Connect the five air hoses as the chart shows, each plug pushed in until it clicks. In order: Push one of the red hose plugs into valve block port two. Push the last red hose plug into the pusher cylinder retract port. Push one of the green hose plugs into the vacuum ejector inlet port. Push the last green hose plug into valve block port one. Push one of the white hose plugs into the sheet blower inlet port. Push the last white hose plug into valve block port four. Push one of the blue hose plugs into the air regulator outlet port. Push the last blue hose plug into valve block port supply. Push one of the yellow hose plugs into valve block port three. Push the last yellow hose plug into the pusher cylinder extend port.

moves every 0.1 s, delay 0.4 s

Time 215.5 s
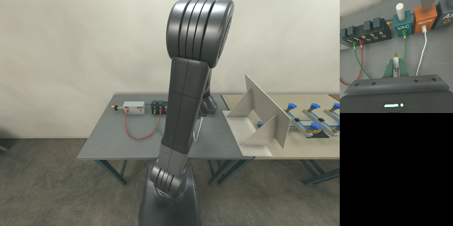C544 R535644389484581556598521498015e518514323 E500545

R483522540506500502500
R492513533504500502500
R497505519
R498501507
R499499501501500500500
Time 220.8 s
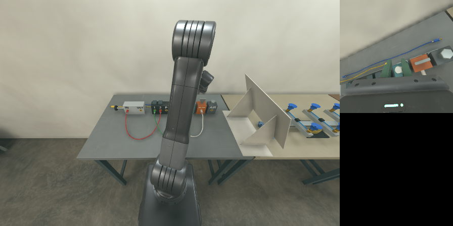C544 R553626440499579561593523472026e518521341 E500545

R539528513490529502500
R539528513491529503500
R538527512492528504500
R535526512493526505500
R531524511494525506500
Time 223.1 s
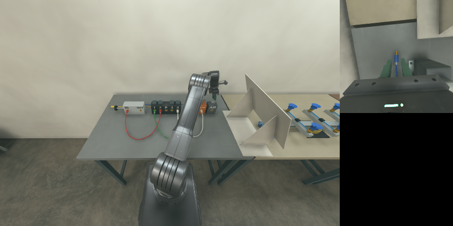C545 R604660458526597500500500400026e541577384 E500545

R499526500500505500500
R499521499
R499515499
R499508499
hold
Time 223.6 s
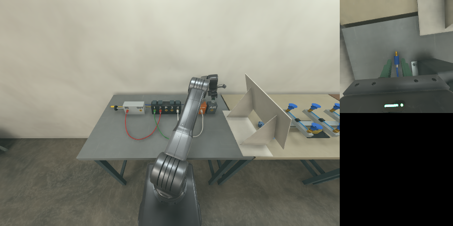C545 R604670459525597498493500400026e541583386 E500545

hold
R499498499500500500474
hold
R499499499
hold
hold
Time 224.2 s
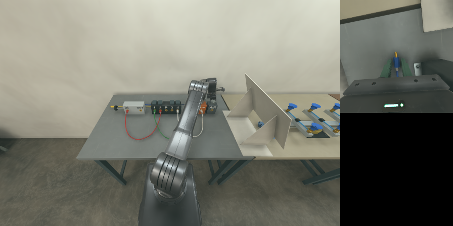C545 R604676459525597497491500400026e542588387 E500545

hold
hold
hold
R497479496501498499500
R494458492501494499500
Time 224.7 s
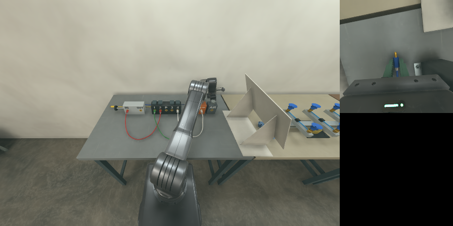C545 R604676459525597497491500400016e542588387 E500545

R490442485500490500500
R487443479499487501500
R485442476500485500500
R483443473500485500500
R482447466499485500500
R483453460499485501500
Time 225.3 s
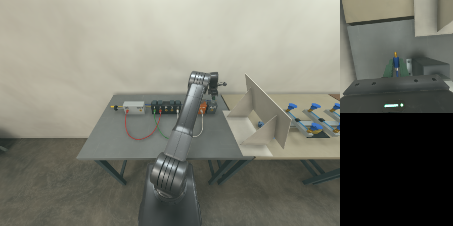C545 R601659455526597501502500400016e539573382 E500545

R485462452500485501500
R486471446500485500500
R487482441499485500500
R488489439499485500500
R488494438499485500500
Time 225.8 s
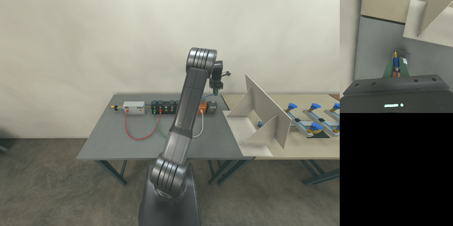C544 R593631438524597508530501405016e532542364 E500545

R489495437499485500500
R489496436499485500500
R489496436499485501500
R489495437499485501500
R489496437500485500500
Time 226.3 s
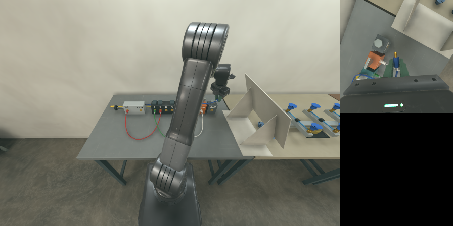C544 R586624407522597515555500417016e525521338 E500545

R489499437500485500500
R491505444499485500500
R499521475499485500500
R506537510499485500500
R511542536498485500500
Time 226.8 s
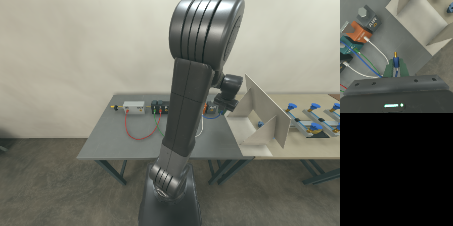C544 R581623374516597520576501435016e517511314 E500545

R512538548499484500500
R512536551500484500500
R512536552501485500500
R511535552501485500500
R510533552501485500500
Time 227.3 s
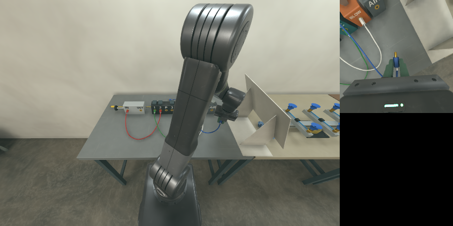C544 R583637372510597522591500459016e523513317 E500545

R509531551501486499500
R508528550501486499500
R504520543501489500500
R501512533500493500500
R499504518
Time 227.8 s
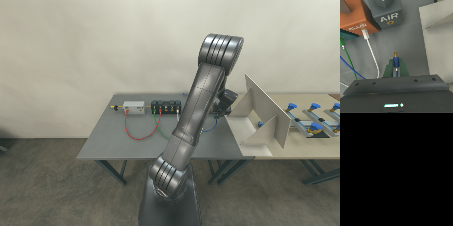C544 R589657400503597524599501485016e539528343 E500545

R499500506
R500499500501500500500
hold
hold
hold
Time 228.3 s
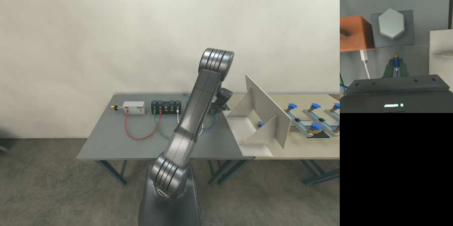C544 R591665416500597524600500500016e543541357 E500545

R499498504
R499498508
R499499510
R499499509
R499499510
R499499512
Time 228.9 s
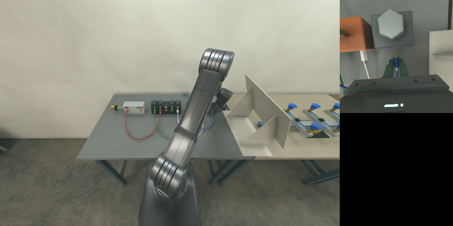C544 R591665418500597525600500500016e544542358 E500545

R499499513
R499499512
R499499509
R499499507
R499499502
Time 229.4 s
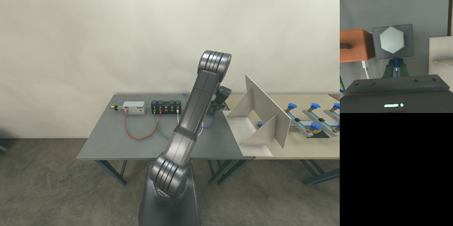C544 R591665423500597524600501500016e544545361 E500545

R499499498
R499499497
hold
hold
R498499498500500500514
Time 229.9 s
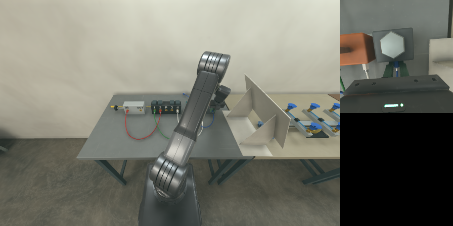C544 R591665424500597524600500500016e543545361 E500545

R498499498500500500510
hold
hold
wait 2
R500499499
hold
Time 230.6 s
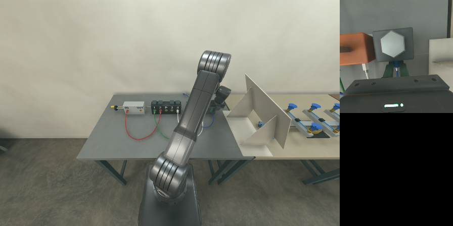C544 R591665423500597525600500499019e543544360 E500545

hold
hold
R497479496
R495458494501499500500
R490443501502498500500
R486442513503497500500
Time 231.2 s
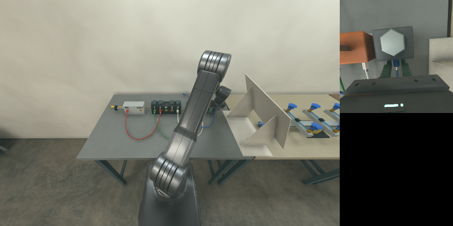C544 R591665423500597525600500499026e543544360 E500545

R481443524503496500500
R479447530504497500500
R475452536504497500500
R472459541504496500500
R469469546504496501500
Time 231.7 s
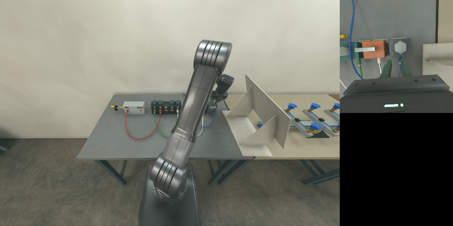C544 R587641426499596528600500503026e537534352 E500545

R467479550504497501500
R465489553504497500500
R464497553504496500500
R464507552504496501500
R466515551504497501500
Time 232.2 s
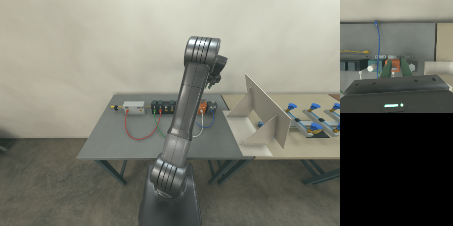C544 R571620451497594534600500509026e527533356 E500545

R468526547505497501500
R471535543505497501500
R475544537505496500500
R479550532505496500500
R481552527504497501500
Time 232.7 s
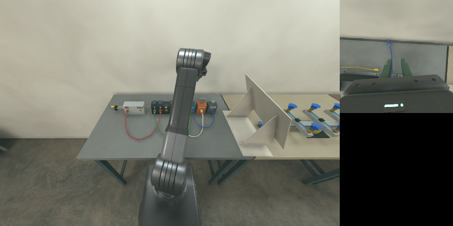C544 R555623476494592539599500515026e522544369 E500545

R484549524504497501500
R488541518
R492530511503498501500
R496516504
hold
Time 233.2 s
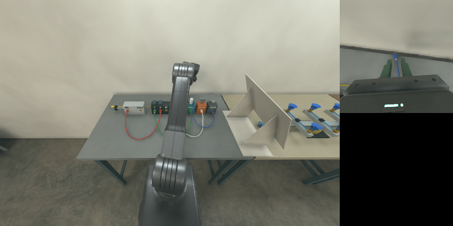C545 R542650495490588545598500522026e518567386 E500545

R500499499
hold
R500502499
R500512500497502499500
R499523501495504498500
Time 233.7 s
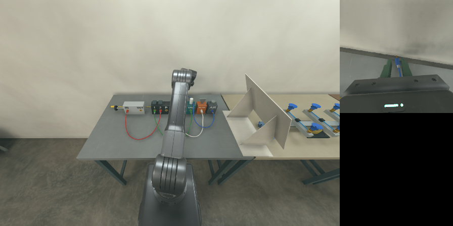C545 R540659499488587547597500524026e518574389 E500545

R499530501495505498500
R500529500496505499500
R500523499497503500500
R499516499
R499508499
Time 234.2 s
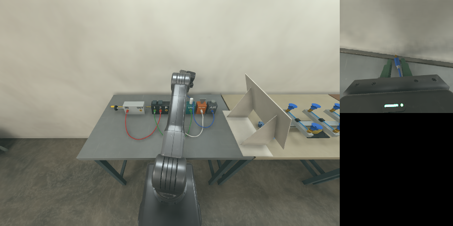C545 R540668499492590543598500519026e517581391 E500545

hold
hold
R500498499500500500474
hold
hold
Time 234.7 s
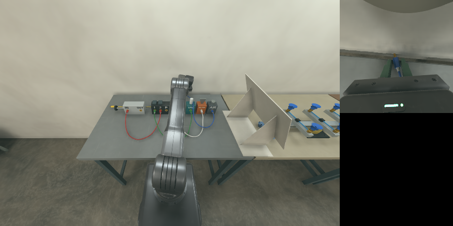C545 R540675499493591541599500517026e517587393 E500545

hold
hold
hold
hold
hold
R501481492501500500500
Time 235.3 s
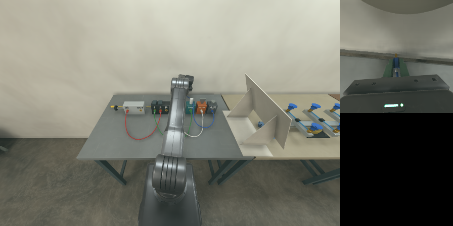C545 R540675499493591540599500517016e517587393 E500545

R503462483502501501500
R505451470502502503500
R507455459502502504500
R509457454503502505500
R510459452502502505500
R510460451502502504500
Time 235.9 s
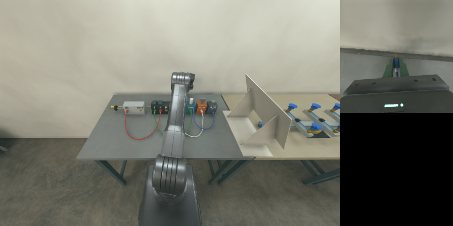C545 R541665495492590543599501516016e517578390 E500545

R509461450502502504500
R507464447503503504500
R504469445503503505500
R500477442502502505500
R496486440502502504500
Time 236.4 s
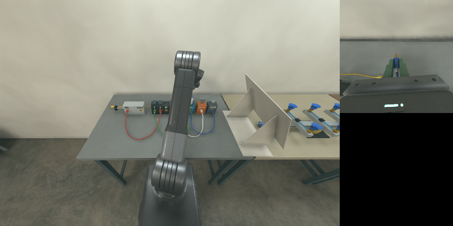C545 R546643471487587548599508512016e520547372 E500545

R491496439503502504500
R487504438503502504500
R484510439502502505500
R483513441502502505500
R481514442503502504500
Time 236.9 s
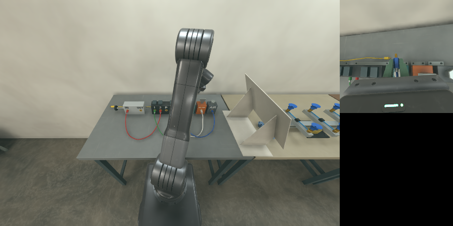C544 R546631438483582554598516507016e520523343 E500545

R479515443503502504500
R473519448503502504500
R465523457503502504500
R455528473503502504500
R448530490503502505500
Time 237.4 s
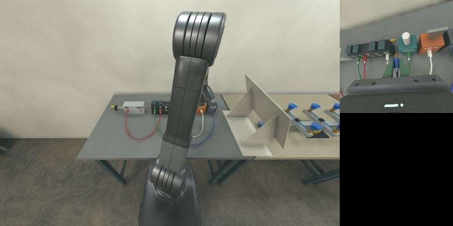C544 R536638407479577560597523504016e518515327 E500545

R446530505503502505500
R447529515504502505500
R451528524504501504500
R458527529504501504500
R471521531504501503500
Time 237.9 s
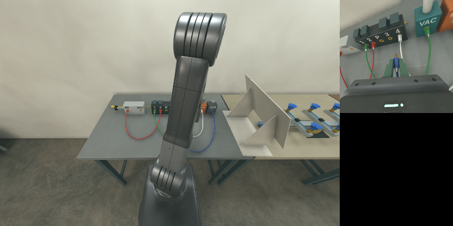C544 R516651395477573565596529501016e519516330 E500545

R486513529503501503500
R495506518
hold
hold
hold
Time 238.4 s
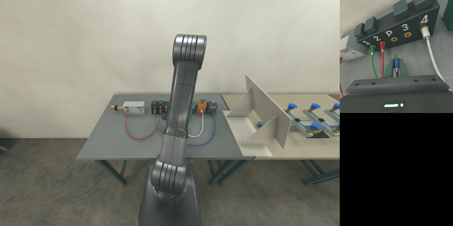C544 R495664410475567570594535499016e518532357 E500545

R499499508
R499499517
R499499520
R500499518
R500499512
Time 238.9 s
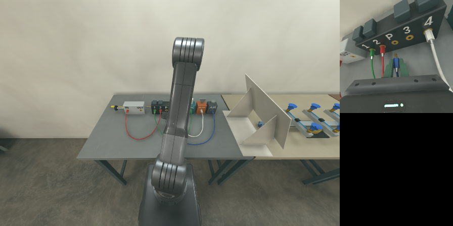C544 R495665412475567570593536500016e518533359 E500545

R499499506
R499499505
R500499508
R500499511
R499499512
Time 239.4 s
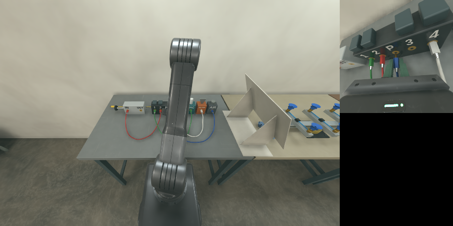C544 R495665420475567570593536500016e516534360 E500545

R499499512
R499499512
R499499510
R499499508
R499499503
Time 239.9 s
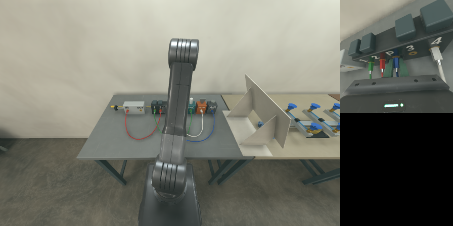C544 R495665425475567570593536499016e514534361 E500545

R499499499
R499499498
R499499498501500500500
hold
hold
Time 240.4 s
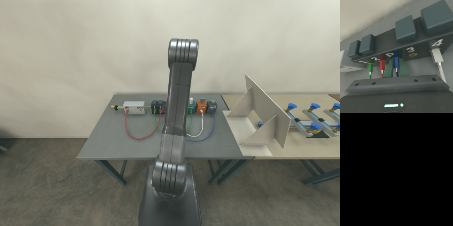C544 R495665425475567570593536499016e514534361 E500545

R499499498501500500514
R499499498501500500511
hold
hold
hold
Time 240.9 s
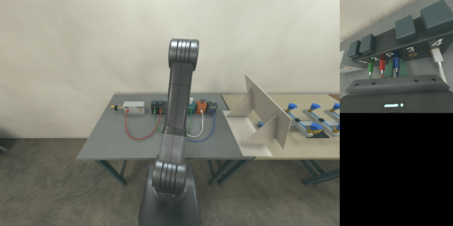C544 R495665425475567570593536499016e515534361 E500545

hold
hold
hold
hold
hold
R501500499
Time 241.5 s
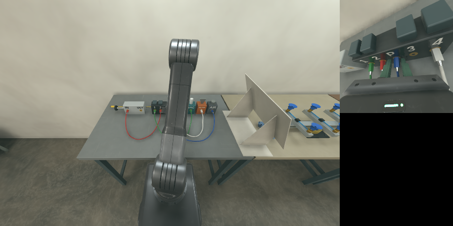C544 R495665425475566571593536500027e515534361 E500545

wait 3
R502489492
R505478486
R507466486
R508461493
R514461511
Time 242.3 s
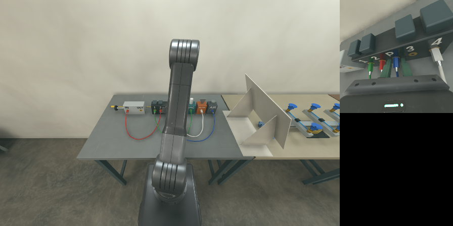C544 R495665424475566571593536500027e515535361 E500545

R523464528499500500537
R529467539
R530467542
R529464539
R527459534
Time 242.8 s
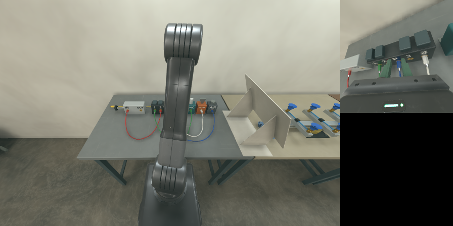C544 R501647424474566571593536500027e512522345 E500545

R524456527500503499500
R521458520498507498500
R516474516495512497500
R512493515492517496500
R509506514491520496500
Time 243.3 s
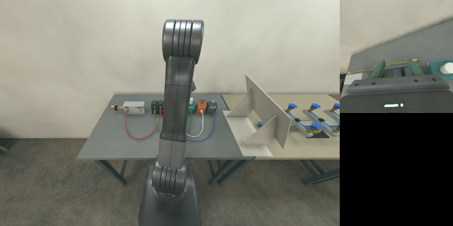C544 R516628443474567570593536499064e511520341 E500545

R506514511491521497500
R503520508491522498500
R502526506490523499500
R501528505489525499500
R501529504489526500500
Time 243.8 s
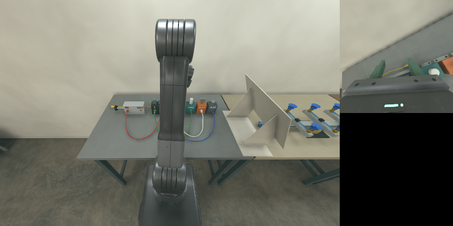C544 R524620452496576565591529471064e506520341 E500545

R501529503489527502500
R500529502489527504500
R499528502489526505500
R498528502489526506500
R497528502490526507500
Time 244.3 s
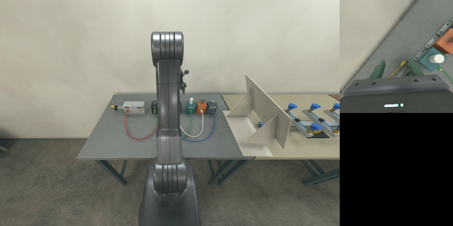C544 R525635455521587544569518430064e501528354 E500545

R497528502491525508500
R497527502492524509500
R497524502494519508500
R498520501496512505500
R499512500
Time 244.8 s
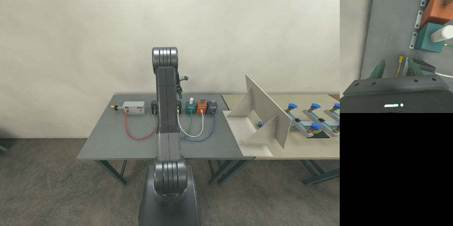C544 R524650456525596513526507404064e498543370 E500545

R500504499500502501500
hold
hold
R499517501499499500504
R499535503498500500500
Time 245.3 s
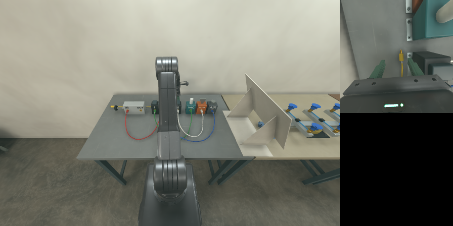C545 R523661457518598500501500400064e499554379 E500545

R499539502498500500500
R500528500
R500514499
R500504499500500500500
hold
